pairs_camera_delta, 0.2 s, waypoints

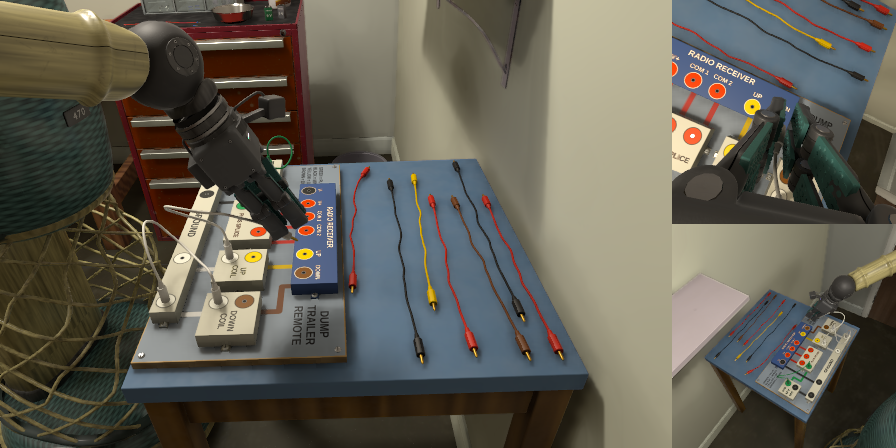R -68 -10 635, 49 66 57, 17 57 -81, 10. Camera 493, -3 -82 -58

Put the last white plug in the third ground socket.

position x=-49 y=-12 z=-7 rotation rx=-2.1 ry=-5.6 rz=+10.6 grip=-10
